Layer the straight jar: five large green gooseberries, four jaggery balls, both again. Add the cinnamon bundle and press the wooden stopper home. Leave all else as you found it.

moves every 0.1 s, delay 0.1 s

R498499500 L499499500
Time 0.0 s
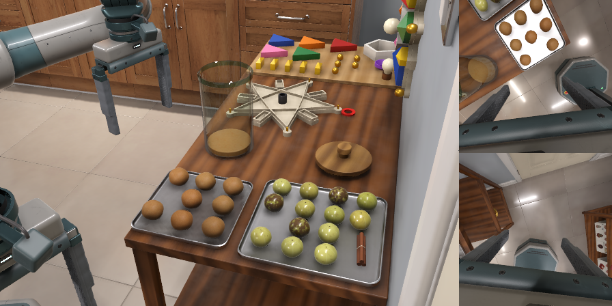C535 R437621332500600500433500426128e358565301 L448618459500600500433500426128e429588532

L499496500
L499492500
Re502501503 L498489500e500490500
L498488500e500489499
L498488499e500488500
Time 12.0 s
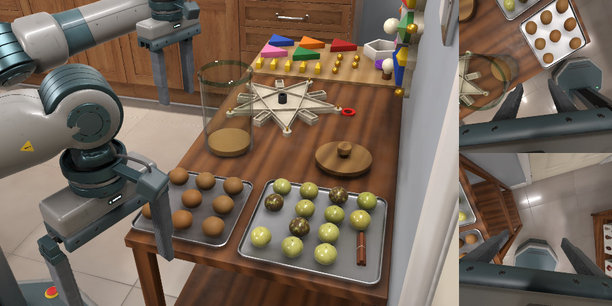C535 R459621353500600500433500426128e380565322 L465615475499600498433498426061e452584552

Re501501502 L498501499e502507498
L498502498499501501500
L498502497
L497502496
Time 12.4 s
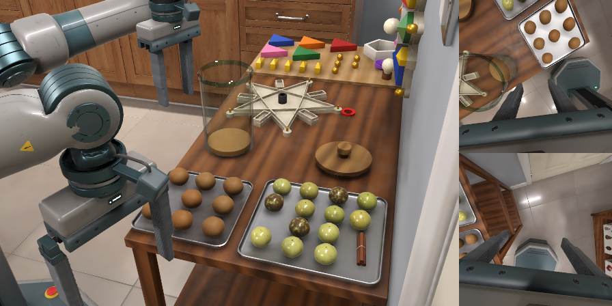C535 R459621353500600500433500426128e380565322 L465616475498600497433497426061e452585552

L497503496499502501500
Re502500502 L497503495498502501500e503508497
L497502496e502508498
Re502500502 L497502495498501501500e503508497
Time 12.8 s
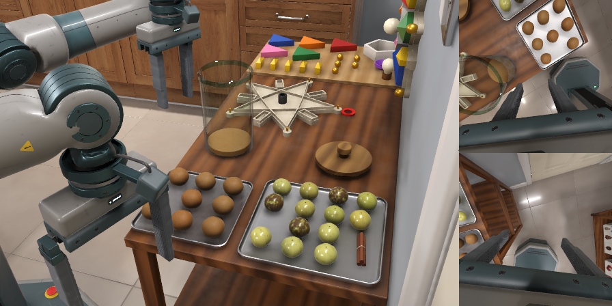C535 R459621353500600500433500426128e380565322 L464617474497600496432495427061e453586551

L497502494e504506496
L497502494499502501500e504506497
L497502494499502501500e504504496
L497502494499503501500e504503496
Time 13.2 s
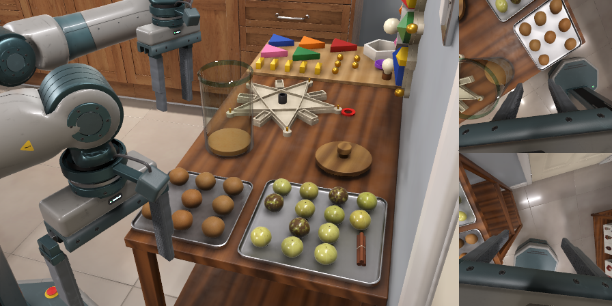C535 R459621353500600500433500426128e380564322 L464618472496600495431493428061e454588550

L497501494e504503497
L497501493499502500500e504503497
L497501493499502500500e505504495
L497501493499503500500e505504495
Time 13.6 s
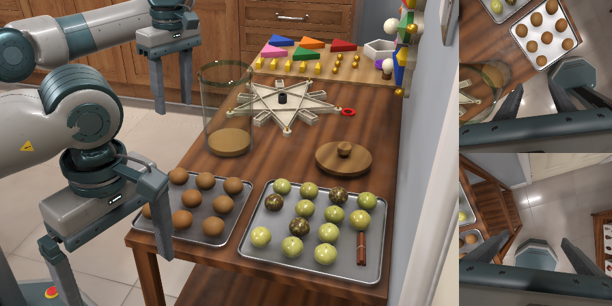C535 R459621353500600500433500426128e380564322 L463619470495600494429492430061e455589548

L497501493499503501500e505503495
L497500492499503500500e506503494
L497500492499503500500e506501493
L497500492499503500500e506502493
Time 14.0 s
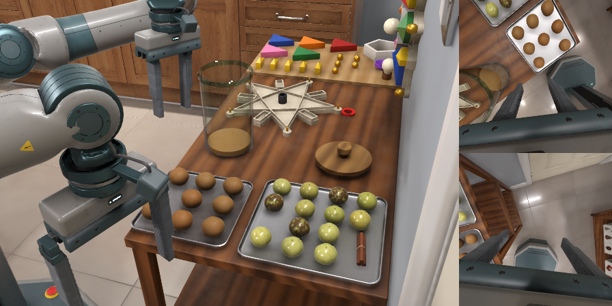C535 R459621353500600500433500426128e380564322 L463619467494600493427491432061e457590547

L497499492500503500500e507501494
L497499492500503500500e507501494
L497499492500503500500e507500493
L497498492500503500500e507500494
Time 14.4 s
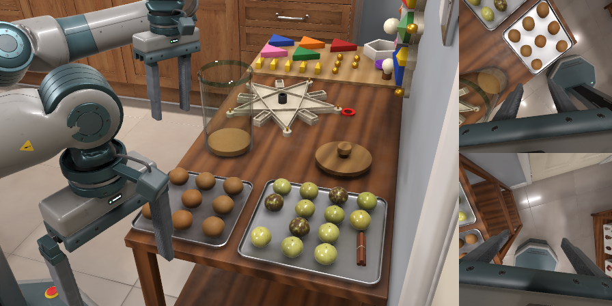C535 R459621353500600500433500426128e380564322 L462619465494600493425491435061e459590545

L498498493500503500500e507499492
L498497493500503499500e507498492
L498498493500503499500e506497493
L498497493500503499500e506496494
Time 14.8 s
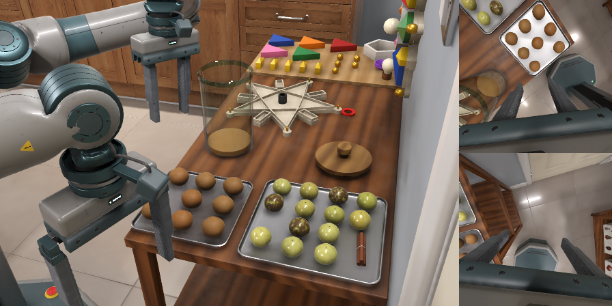C535 R459621353500600500433500426128e380564322 L462619463494600493422491438061e460589542

L498497494501503499500e506495495
L498497495e506495494
L498497495501502499500e506495494
Re501501502 L498497495501502499500e504494495
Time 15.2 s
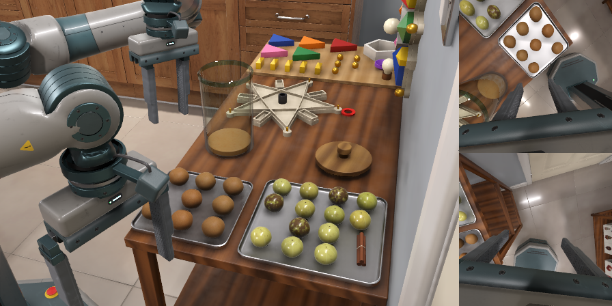C535 R459621353500600500433500426128e380564322 L461619461494600495420492440061e462587540

L499496495501502499500e505495495
Re501500502 L499496496501502499500e504494495
L499496496501502499500e502495496
L499496497501502498500e502494496
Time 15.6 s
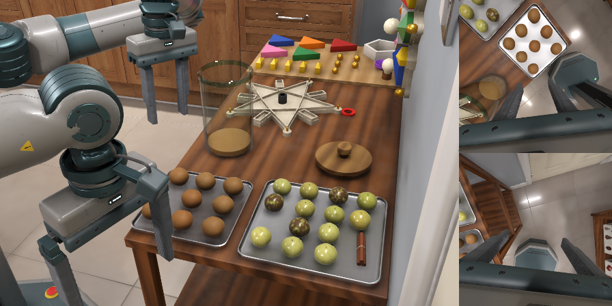C535 R459621353500600500433500426128e380564322 L461618459495600496419494442061e463585539

L498496497501502498500e502493496
L498496497e502493496
L499496498501502499500e501492497
L499496498
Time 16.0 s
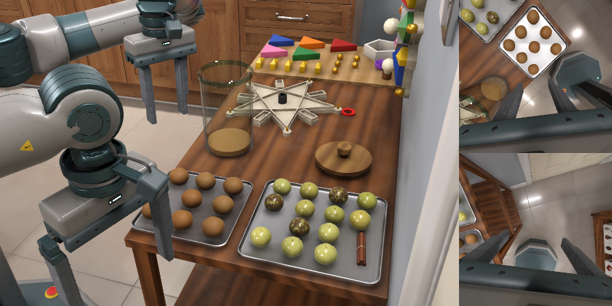C535 R459621353500600500433500426128e380564322 L461617458497600497418496443061e464583538

L499496499501501499500
L499497499501501499500e501495498
L499497499501501498500e501494498
L499497499e501495498
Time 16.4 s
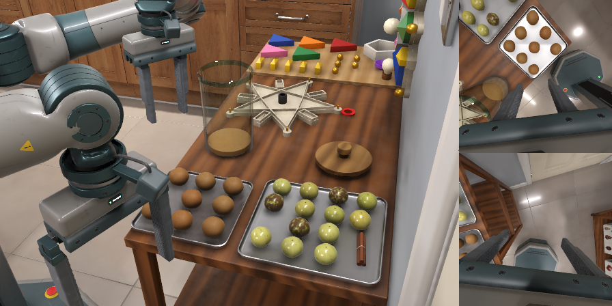C535 R459621353500600500433500426128e380564322 L462616458498600498417497444061e464581537

L499497499501501499500e502496496
L499497499e501496499
L499497500501500499500e501495497
L499497500501500499500e501496498
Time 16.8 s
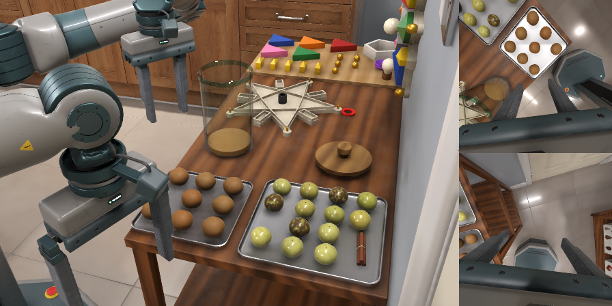C535 R459621353500600500433500426128e380564322 L462616458499600499416498445061e464579537

Le501498499
hold
hold
hold
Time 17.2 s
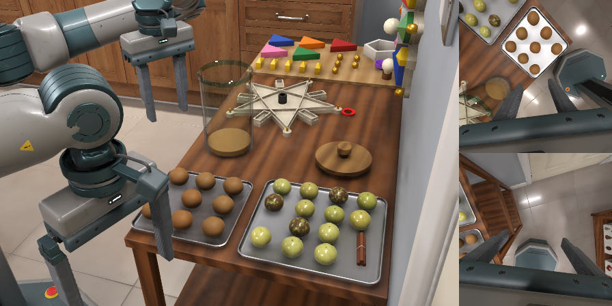C535 R459621353500600500433500426128e380564322 L462615458500600500416500445061e465579536

L499498500
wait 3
L498499499
R497499498 L497499498 B500501501
R495499496 L496499495500501500500 B500502503
R492499492500501500500 L496499492 B501504504
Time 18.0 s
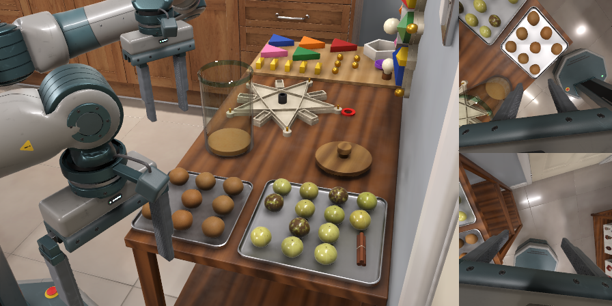C535 R459621353500600500433500425128e381564322 L462615458500600500416500445061e465578537

R489499489500502500500 L495499489500502500500 B501506506
R486499484 L494499485500502499500 B501508508
R483499482500503500500 L492499482500503499500e511493482 B501509510
R480499479500503500500 L491499479500503500500 B501510511
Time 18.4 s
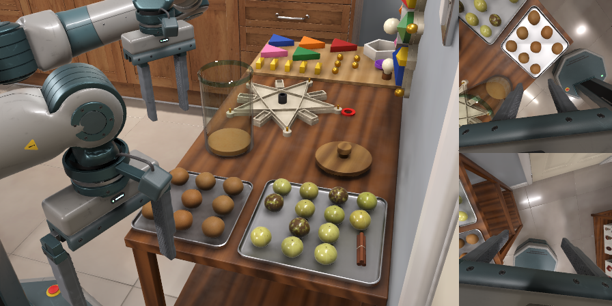C535 R460621354500600500434500425128e382564321 L462615459500600500416500445061e468577538

R478499475500503500500 L489499475500503500500 B501511512
R475499472500504500500 L489499472500503500500 B502512514
R473499470500504500500 L488498469500504500500 B502513515
R472499468500504500500 L487499468500504500500 B502515516
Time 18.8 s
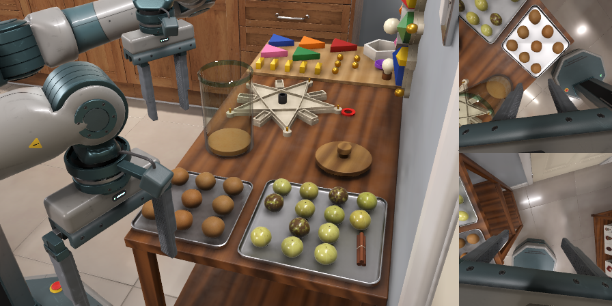C535 R460621354500600500434500425128e384565318 L462615459500600500417500445061e473575538

R470499467500504500500 L486499466500505500500 B502516517
R469499466500505500500 L485499465500505500500 B502516518
R468499464500505501500 L485499463499505500500 B501516518
R467499462500505501500e469501472 L485499462499505500500 B502516518
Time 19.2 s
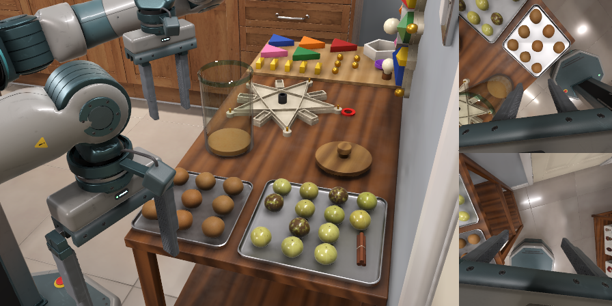C535 R461621355500600500434500425128e386566316 L463615460500600500417500445061e480573538

R466499462500505500500e466500471 L485499462500505500500 B502517518
R467499463500505500500 L485499462500505500500 B502517519
R467500463500505500500 L485499462500505500500 B502517519
R467499464500505500500 L485499463499505500500 B502516518
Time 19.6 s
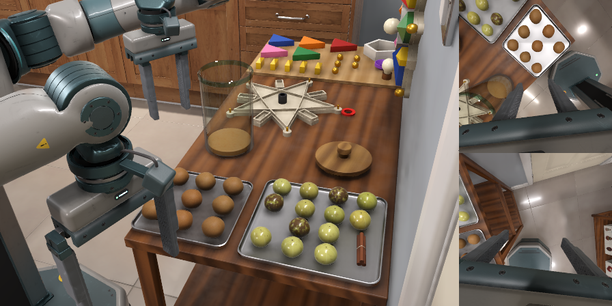C535 R461621355500600500434500425128e387566314 L463615460500600500417500445061e485570538

R468499464500505501500 L486499464500505500500 B502515517
R469499465500504501500 L486499466500504500500e511491460 B502514516
R471499468500504501500 L486499467500504500500 B502514515
R473499470500504500500 L487499469499504500500 B501513514
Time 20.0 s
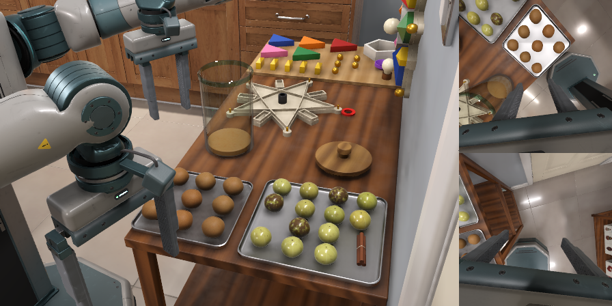C535 R461621354500600500434500425128e387567314 L463615459500600501416500445061e490567537

R476499473500504500500 L489499473499504500500 B501512513
R478499476500503500500 L490499476 B501510512
R481499478500503500500 L491499478500503500500 B501509510
R483499481 L492499481 B501508509
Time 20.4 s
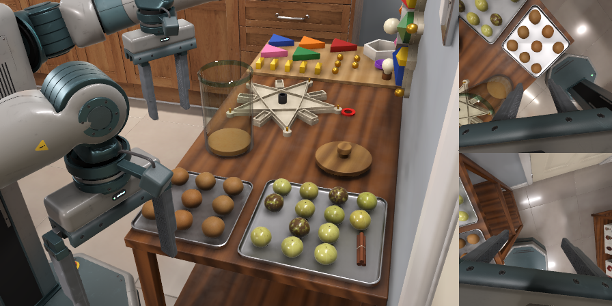C535 R460621354500600500433500425128e387568313 L463615459500600500416500445061e492566536

R486499484500502500500e485498492 L493499484500502500500 B501506507
R489499489e489499494 L495499489 B501504505
R492499492500501500500 L496499492500501500500 B501503503
L497499495
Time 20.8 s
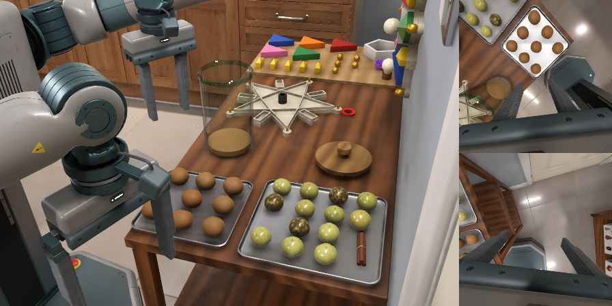C535 R460621353500600500433500425128e386568313 L462615458500600500416500445061e493565535

hold
hold
hold
hold
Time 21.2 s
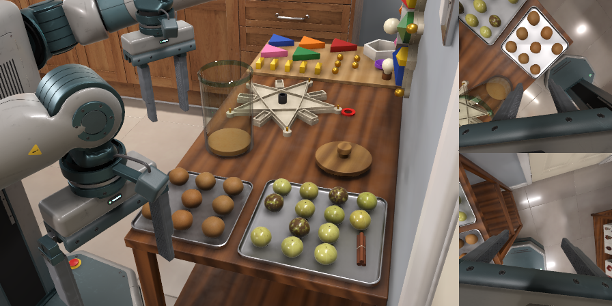C535 R459621353500600500433500426128e385568313 L462615457500600500416500446061e493565534

L509504491500506500487
L519508480500513500500
L528513470500519500500
L532515466500522500500e506511476
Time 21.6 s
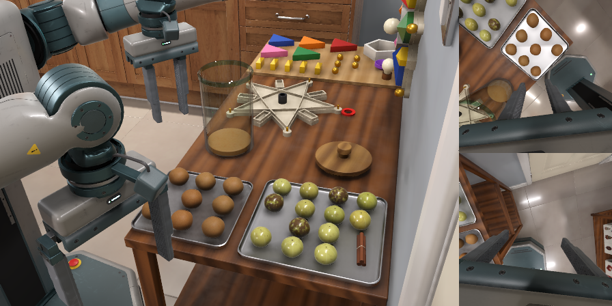C535 R459621353500600500433500426128e385568313 L466616454499600501412500452048e495568530

L533516464500523499500e504502476
L534515464499523499500
L534515464499523499500
L535515464499523499500
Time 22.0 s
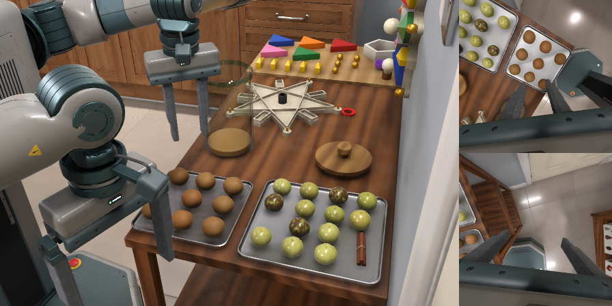C535 R459621353500600500433500426128e385568313 L476622442499600501403499476048e496569522

L535516464499523499500
L535516463499524499500
L535516464499524499500
L535516463499524499500
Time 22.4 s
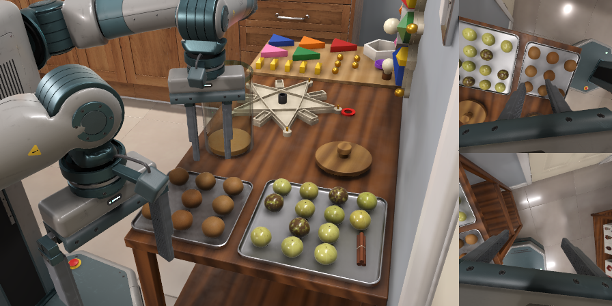C535 R459621353500600500433500426128e385568313 L488627430499600501400499502048e496574511

L535516464499523499500e499508465
L534517464499523499500e498509464
L534519465499523499500
L531523467499523499500
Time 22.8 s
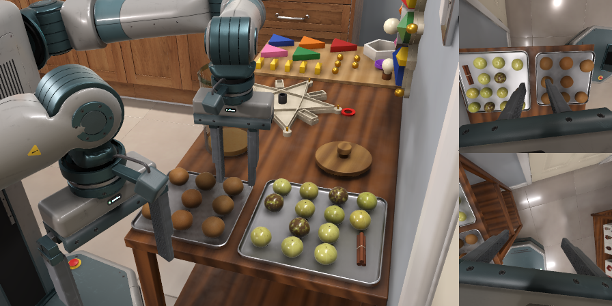C535 R459621353500600500433500426128e385568313 L499633418499600501404499528048e496577500

L525528474499522499500
L517530482499519499500
L510523490499513498500
hold
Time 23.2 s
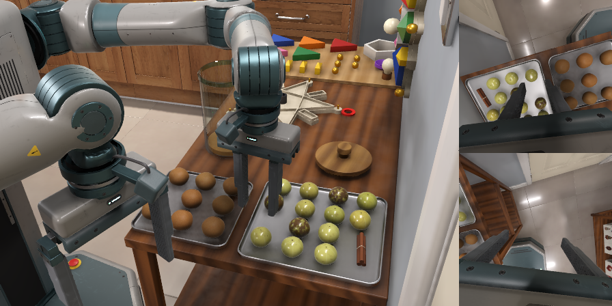C535 R459621352500600500433500426128e385568313 L506642409499600500413499549048e495582493

hold
hold
hold
hold
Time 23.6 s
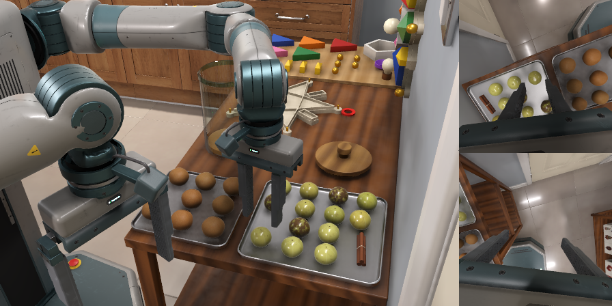C535 R459621353500600500433500426128e385568313 L507644408500600500415500553048e495583493

hold
hold
L500499503
hold
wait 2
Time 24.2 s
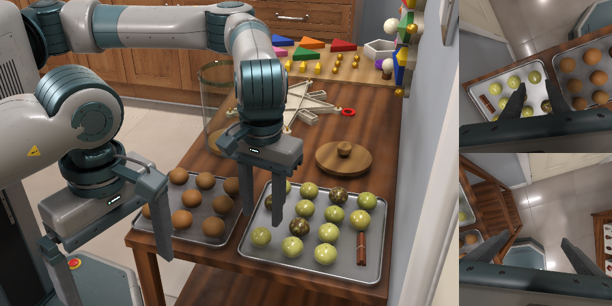C535 R459621353500600500433500426128e385568313 L507644409500600500415500553048e495583493

hold
L500511500
L499523500500500501500
L499531499
L499529499
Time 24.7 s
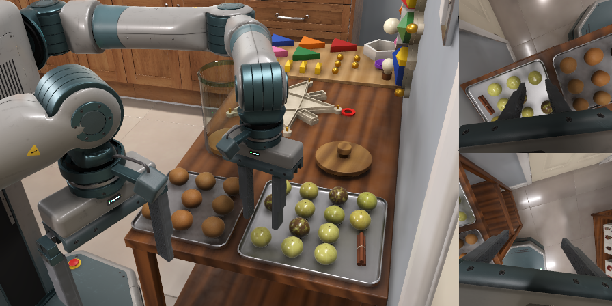C535 R459621353500600500433500426128e385568313 L507648409500600500415500553048e495587493

L499519499
hold
L499503501
L499500501500501500497
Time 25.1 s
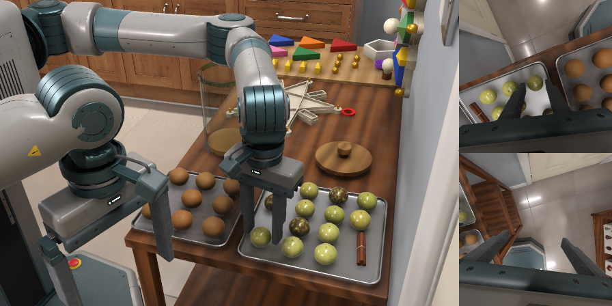C535 R459621353500600500433500426128e385568313 L507654408499600500415499553048e495590492

L499500501500500500496
L500499501500500500497
Le500496497
L499499501500500500497
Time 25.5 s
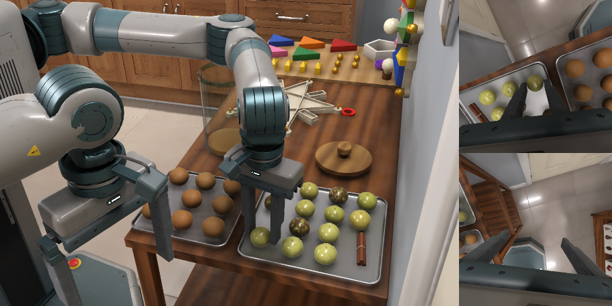C535 R459621353500600500433500426128e385568313 L507655408499600500415499553042e495589492

hold
L499498501500500500497
hold
L500496501
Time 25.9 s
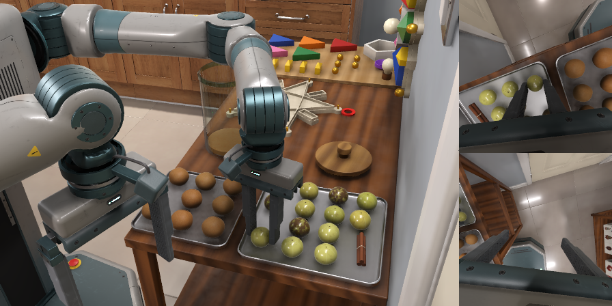C535 R459621352500600500433500426128e385569313 L507655408499600500415499553037e495588492

L500482501
L499464503500502500497
L497448511499508500496
L494440522500515500508
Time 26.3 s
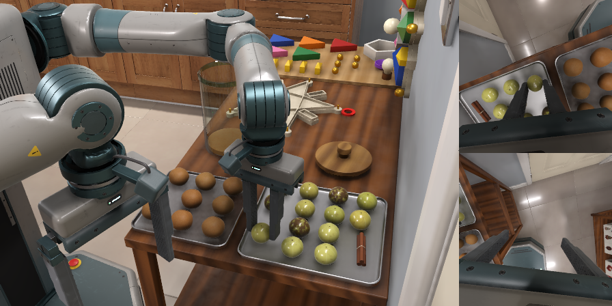C535 R459621352500600500433500426128e385569313 L507648408499600500416499554036e495584493

L492443538500521500500
L489449550500524500500
L488455559500525500500e503479553
L487457563500525501500e500477557
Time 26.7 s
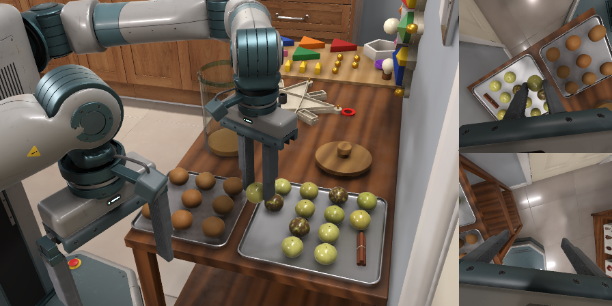C535 R459621353500600500433500426128e385569313 L505631420500600500430500571036e496576506

L487458564501525501500e496469558
L486459564501525501500e493472558
L486459563501525501500e489469558
L485460563500525501500e485469558
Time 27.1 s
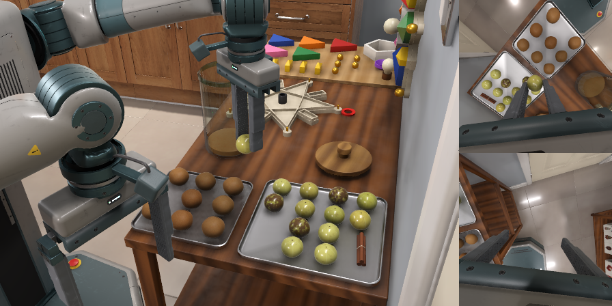C535 R459621353500600500433500426128e385568313 L502617440500600500452500588036e495566526

L485461564500525501500e483474558
L483463565500525500500e479475559
L481469567501524500500e478484559
L478476569501524500500e476492560
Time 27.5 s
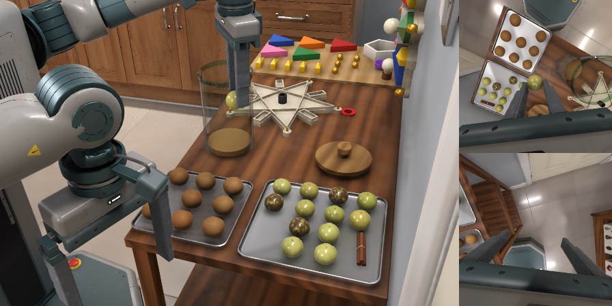C535 R459621353500600500433500426128e385568313 L497605461500600499478501598036e489558546

L475484569501524501500
L473491568501524501500
L474497561501522501500
L478499551501518501500
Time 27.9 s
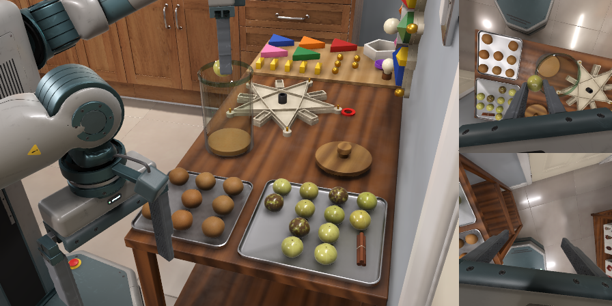C535 R459621353500600500433500426128e385568313 L490600483500600500505500600036e481560565

L485500533500512501500
hold
hold
L498499501
